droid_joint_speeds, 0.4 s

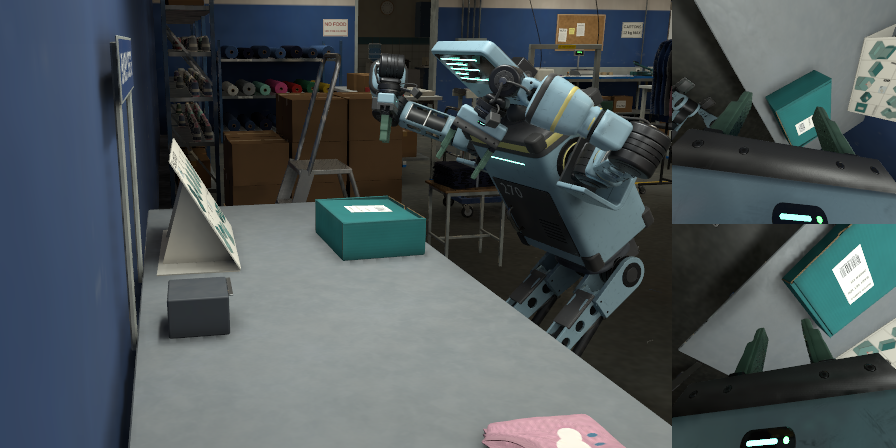R joints 144 50 -72 110 111 -103 -78, 456 -210 255, 17 16 -97, 55 80 22, 45. L joints 151 62 -85 106 107 -86 -81, 517 282 257, 36 -30 -88, 68 -56 47, 80. Torso joints 307. Base. Camera 1395 1655 515, -38 -89 -24, -92 39 0

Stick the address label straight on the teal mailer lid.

[-0.01, 0.24, 0.08, 0.13, 0.08, -0.01, 0.09, 0.59, 0.00, 0.03, 0.01, -0.02, 0.02, -0.06, -0.06, 0.28, 0.000, 0.000, 0.000, 0.000]
